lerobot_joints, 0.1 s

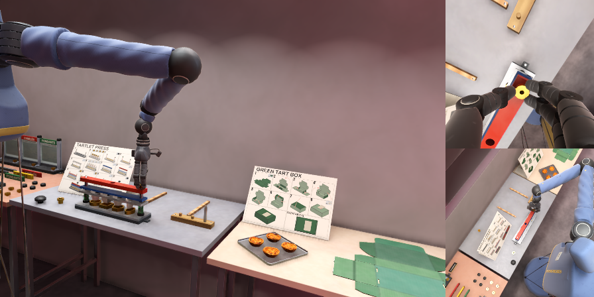R joints 78 85 -106 127 -68 -17 -67, 438 -521 980, 0 0 -100, -96 -27 0, 15, tips 0 -18 175, 15 19 177, -15 19 177. Torso joints 924. Base. Camera -900 -1172 1419, 96 20 -17, 22 -97 7
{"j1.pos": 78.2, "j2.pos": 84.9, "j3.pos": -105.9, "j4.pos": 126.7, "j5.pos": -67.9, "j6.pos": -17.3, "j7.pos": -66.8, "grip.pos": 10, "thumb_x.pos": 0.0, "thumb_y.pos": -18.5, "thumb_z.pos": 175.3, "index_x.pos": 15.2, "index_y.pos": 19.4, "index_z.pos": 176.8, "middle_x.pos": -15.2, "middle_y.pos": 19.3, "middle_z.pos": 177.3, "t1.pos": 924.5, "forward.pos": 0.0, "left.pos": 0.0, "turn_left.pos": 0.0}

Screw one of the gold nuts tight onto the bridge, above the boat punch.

{"j1.pos": 76.9, "j2.pos": 85.2, "j3.pos": -104.3, "j4.pos": 126.5, "j5.pos": -68.0, "j6.pos": -17.0, "j7.pos": -43.8, "grip.pos": 0, "thumb_x.pos": 0.0, "thumb_y.pos": -8.4, "thumb_z.pos": 171.1, "index_x.pos": 15.2, "index_y.pos": 12.6, "index_z.pos": 174.7, "middle_x.pos": -15.2, "middle_y.pos": 10.6, "middle_z.pos": 174.0, "t1.pos": 924.5, "forward.pos": 0.0, "left.pos": 0.0, "turn_left.pos": 0.0}
